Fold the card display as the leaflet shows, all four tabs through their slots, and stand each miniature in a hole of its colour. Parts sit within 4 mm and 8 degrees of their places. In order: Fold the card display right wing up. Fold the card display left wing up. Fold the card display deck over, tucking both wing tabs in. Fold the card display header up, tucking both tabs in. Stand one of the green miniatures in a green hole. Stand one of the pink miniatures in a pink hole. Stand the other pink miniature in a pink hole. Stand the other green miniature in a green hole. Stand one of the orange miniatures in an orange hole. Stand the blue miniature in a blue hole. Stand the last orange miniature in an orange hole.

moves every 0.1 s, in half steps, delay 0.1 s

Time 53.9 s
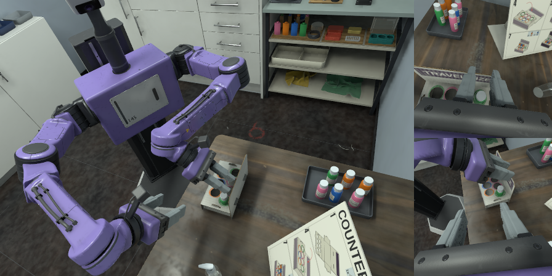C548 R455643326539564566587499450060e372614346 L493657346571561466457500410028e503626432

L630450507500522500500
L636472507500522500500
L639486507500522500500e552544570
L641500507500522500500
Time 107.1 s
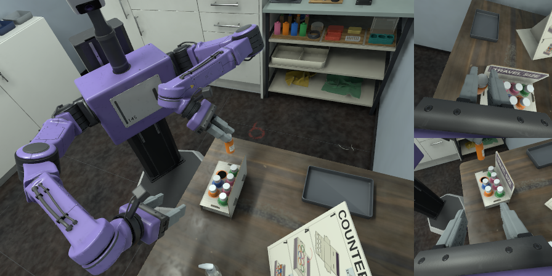C548 R455643326539564566587499450060e372614347 L492650382572563471463500407021e515613454

L469554435
L485554462
L493540484
hold
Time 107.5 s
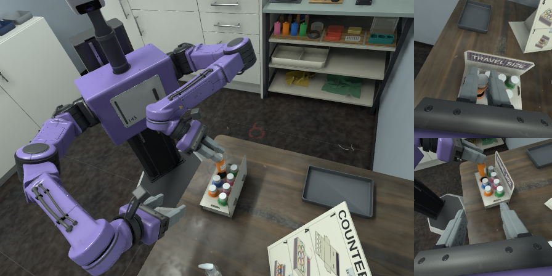C548 R455643326539564566587500450060e372614347 L485658370572563472464500407021e508617441

hold
hold
hold
L497506503
L496512504500502500500
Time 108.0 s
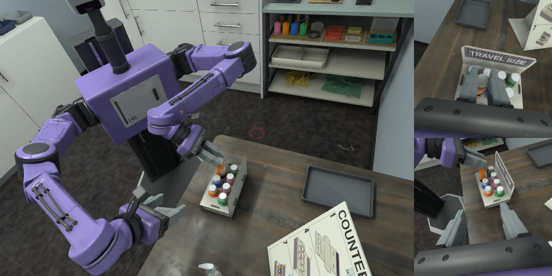C548 R455643326539564566587499450060e372614347 L485661369572563471463500407021e508618440

L496518504
L499522501
L500532500
L500540500
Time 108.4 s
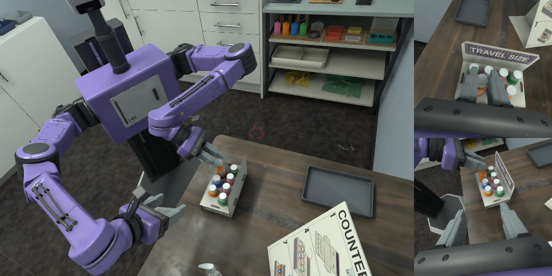C548 R455643326539564566587499450060e372614347 L484664370572563471463500407021e508620440

L499544501e503532492
L499542501
L499534501
L500526500
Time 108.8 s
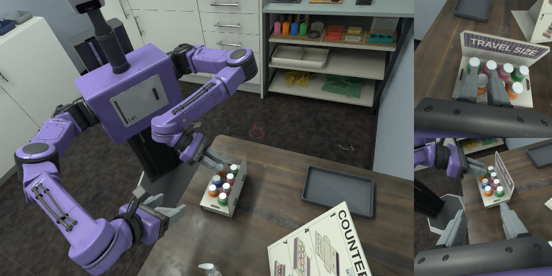C548 R455643326539564566587500450060e372614346 L484671370572563471463500407021e509624439

L500516500
L500510500501500501510
L500504500500500500506
hold
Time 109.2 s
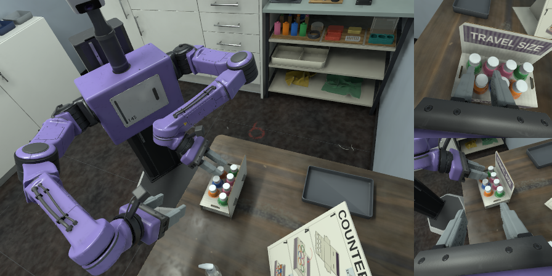C548 R455643326539564566587500450060e372614346 L484674370572563471463500407027e509627438

hold
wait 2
L500472500
L500444503
L501410516
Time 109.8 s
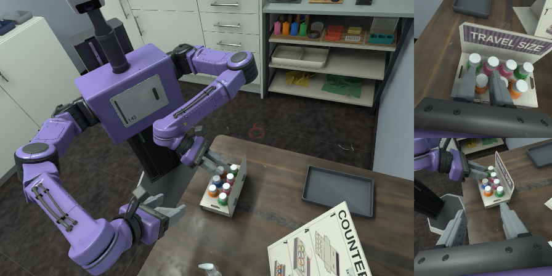C548 R455643326539564566587500450060e372614346 L484672370572563471462500407027e509625439

L504394533500500500523
L509390558
L512400578500500500534
L515414592e516426585
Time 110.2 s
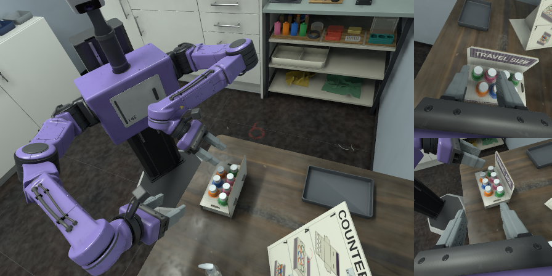C548 R455643326539564566587500450060e372614346 L485655376572563470462499407065e511613447

L515424592e512432589
L511440579503498500500e506442578
L509456561e502458562
L505474537
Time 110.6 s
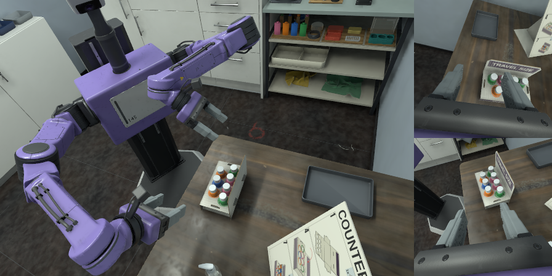C548 R455643326539564566587500450060e372614346 L487643389572563470462499408069e513605458

hold
hold
hold
hold
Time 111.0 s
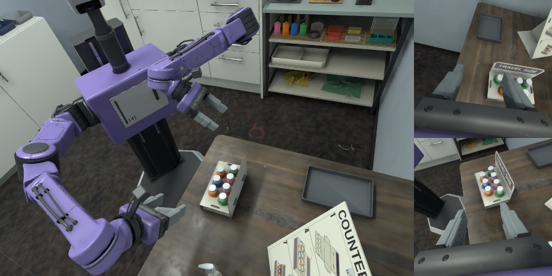C548 R455643326539564566587500450060e372614346 L488640394572563471462500407069e513602463

hold
hold
hold
hold
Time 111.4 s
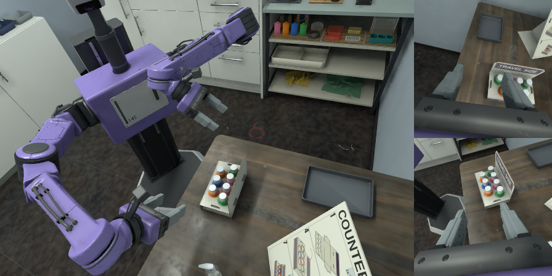C548 R455643326539564566587500450060e372614346 L488640394572563471463500407069e513602463

hold
hold
hold
hold
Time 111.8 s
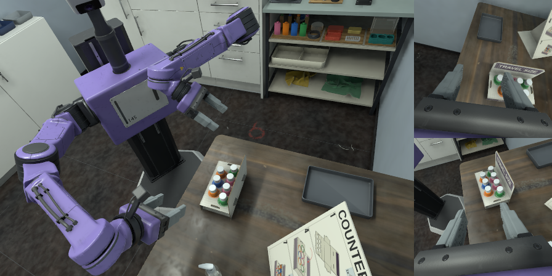C548 R455643326539564566587500450060e372614346 L488640394572563471463500407069e513602463

done
